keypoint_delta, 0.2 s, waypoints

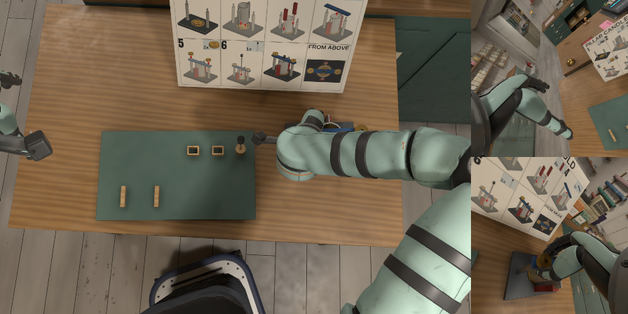R 147 828 243, 0 100 0, 53 0 85, 27, tips 13 20 104, 20 59 105, 5 59 105. L -270 479 162, 0 100 0, 33 0 -95, 81, tips 13 10 103, 18 -89 104, 3 -90 105. Base. Camera 1829, 0 98 22, 100 0 0

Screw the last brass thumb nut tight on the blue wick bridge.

R499501501508499515493499483t501513497i499494499m500496499 L500500500499500500500500500 B501500500
